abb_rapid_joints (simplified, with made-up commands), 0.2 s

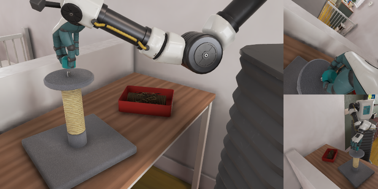R joints 40 -8 78 -38 -94 48, 585 -256 322, 0 -1 -100, 57 -82 1, 30, tips 15 25 124, 20 69 125, 4 70 125, -12 65 122, -28 66 109. Torso joints 437. Base. Camera 455 419 536, -12 -89 -44, -99 12 1
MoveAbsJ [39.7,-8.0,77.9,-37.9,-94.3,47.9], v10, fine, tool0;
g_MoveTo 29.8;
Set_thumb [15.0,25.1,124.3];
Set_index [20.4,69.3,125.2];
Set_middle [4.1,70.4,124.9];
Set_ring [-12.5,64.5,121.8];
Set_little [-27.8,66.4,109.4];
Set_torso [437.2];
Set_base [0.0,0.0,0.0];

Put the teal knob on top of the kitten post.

MoveAbsJ [39.7,-8.0,77.5,-37.8,-94.1,48.3], v10, fine, tool0;
g_MoveTo 14.3;
Set_thumb [15.2,38.6,121.1];
Set_index [19.8,61.1,123.1];
Set_middle [4.7,64.3,122.9];
Set_little [-27.7,66.3,109.4];
Set_base [-0.1,0.0,0.0];
